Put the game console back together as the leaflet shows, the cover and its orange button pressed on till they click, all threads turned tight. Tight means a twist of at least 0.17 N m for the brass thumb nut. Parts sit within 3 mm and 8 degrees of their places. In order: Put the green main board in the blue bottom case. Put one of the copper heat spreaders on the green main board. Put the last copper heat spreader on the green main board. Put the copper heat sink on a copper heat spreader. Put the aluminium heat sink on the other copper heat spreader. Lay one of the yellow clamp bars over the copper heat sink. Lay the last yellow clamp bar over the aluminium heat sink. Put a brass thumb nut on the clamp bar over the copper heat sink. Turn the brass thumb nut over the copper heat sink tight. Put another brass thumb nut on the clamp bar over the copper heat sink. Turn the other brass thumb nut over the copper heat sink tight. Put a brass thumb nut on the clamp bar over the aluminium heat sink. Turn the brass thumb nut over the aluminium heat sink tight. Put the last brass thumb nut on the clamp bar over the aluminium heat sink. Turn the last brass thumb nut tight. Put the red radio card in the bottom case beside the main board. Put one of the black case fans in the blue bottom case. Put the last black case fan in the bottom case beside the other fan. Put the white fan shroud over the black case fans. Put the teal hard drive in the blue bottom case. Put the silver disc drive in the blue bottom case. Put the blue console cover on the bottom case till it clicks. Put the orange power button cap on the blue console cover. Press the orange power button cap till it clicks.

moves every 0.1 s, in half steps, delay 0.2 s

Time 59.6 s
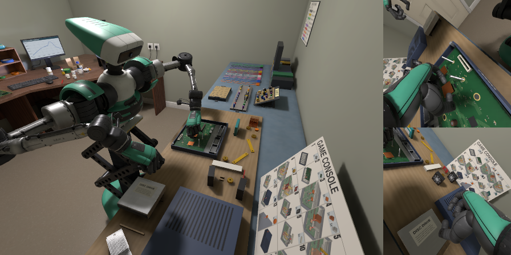C534 R462620366500600500600500509014t518527606i517568607m506543574r490540566l479539560e355585354 L501653460522597492535500594015t517474607i517434608m506456567r490458560l479459554e488581564

hold
L500500500501502498500
L500502500
L500506500
L500508500
L500506500
L500504500
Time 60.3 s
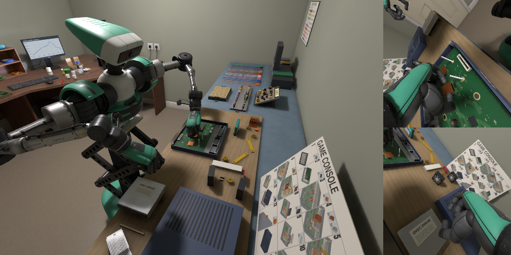C534 R462620366500600500600500509014t518527606i517568607m506543574r490540566l479539560e355585354 L502654460523597492536499593015t517474607i517434608m506456567r490458560l479459554e488581564

hold
L499502502
L499502502
L497502501
hold
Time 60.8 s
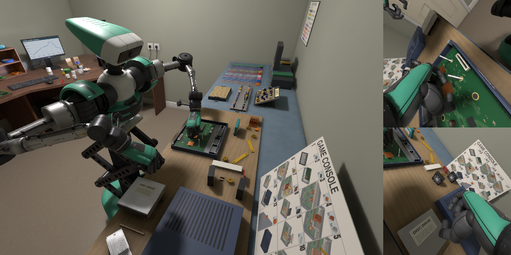C534 R462620366500600500600500509014t518527606i517568607m506543574r490540566l479539560e355585354 L502655460523597492536499593015t517474607i517434608m506456567r490458560l479459554e488581564

hold
L500502500
hold
hold
L500500500
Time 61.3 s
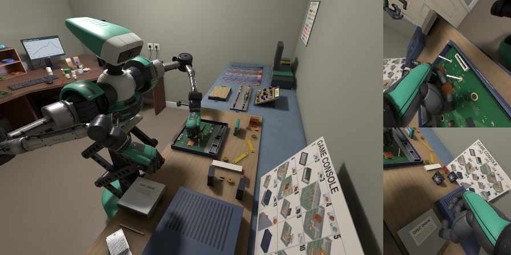C534 R462620366500600500600500509014t518527606i517568607m506543574r490540566l479539560e355585354 L501655460523597492536499593015t517474607i517434608m506456567r490458560l479459554e488581564

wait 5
L500500500500498500500t499499499i500502500
Lt500499500i500501500
L500498500t500501500i500499500
L500496500t500502500i500498500
L500492500t500503500i500497500
